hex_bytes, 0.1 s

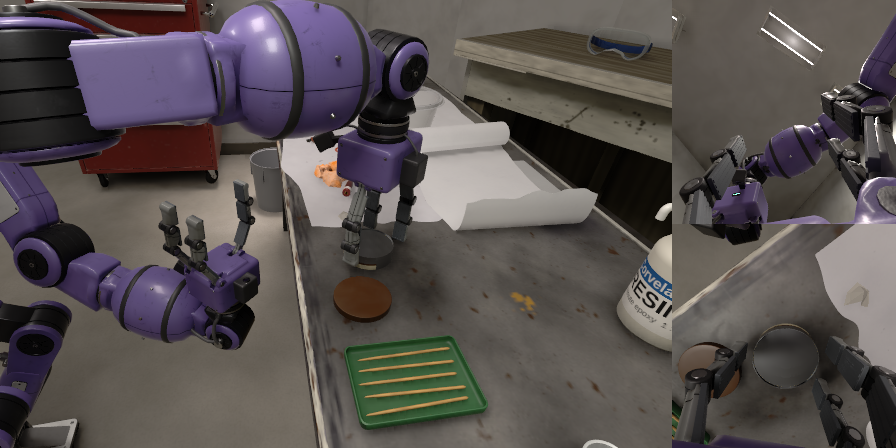R 69 357 487, 0 100 0, 57 0 82, 86. L -156 308 487, 0 -100 0, -57 0 -82, 94. Camera 1169, 3 56 83, 100 -5 0

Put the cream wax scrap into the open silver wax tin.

8188207808007FF7AAA4580080080080080080044B
